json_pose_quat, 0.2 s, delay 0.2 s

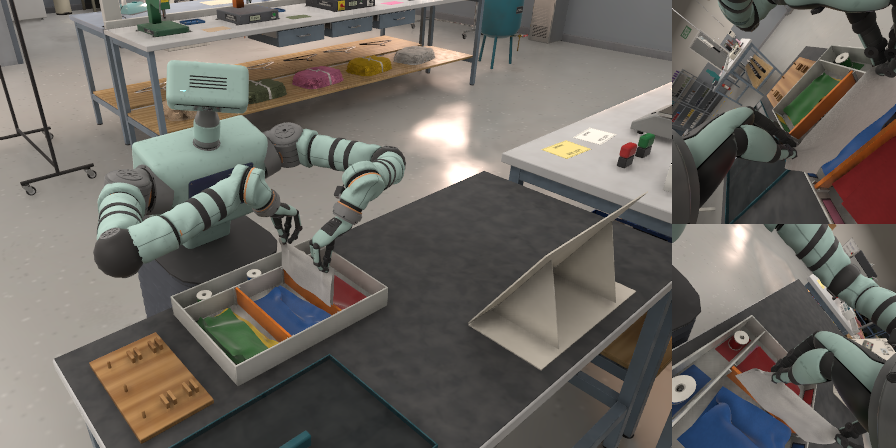R 384 22 160, 0 0 -100, 3 100 0, 0, tips 11 37 105, 18 44 106, 3 46 104. L 531 18 160, 0 0 -100, 3 100 0, 0, tips 13 -36 105, 18 -45 105, 3 -41 105. Base. Camera 1327 -636 856, -66 57 -50, 66 76 0
{"right": {"position": [0.384, 0.022, 0.160], "rotation": [0.001, 0.013, 1.000, 0.000], "gripper": 0.000, "thumb": [0.011, 0.037, 0.105], "index": [0.018, 0.044, 0.106], "middle": [0.003, 0.046, 0.104]}, "left": {"position": [0.531, 0.018, 0.160], "rotation": [0.002, -0.013, -1.000, 0.000], "gripper": 0.000, "thumb": [0.013, -0.036, 0.105], "index": [0.018, -0.045, 0.105], "middle": [0.003, -0.041, 0.105]}, "base": [0.000, 0.000, 0.000]}

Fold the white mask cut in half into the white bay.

{"right": {"position": [0.380, 0.020, 0.139], "rotation": [0.000, 0.018, 1.000, 0.000], "thumb": [0.015, 0.059, 0.096], "index": [0.016, 0.026, 0.098], "middle": [0.003, 0.042, 0.102]}, "left": {"position": [0.529, 0.015, 0.139], "rotation": [0.002, -0.016, -1.000, 0.001], "thumb": [0.015, -0.058, 0.096], "index": [0.017, -0.033, 0.100], "middle": [0.004, -0.034, 0.102]}}
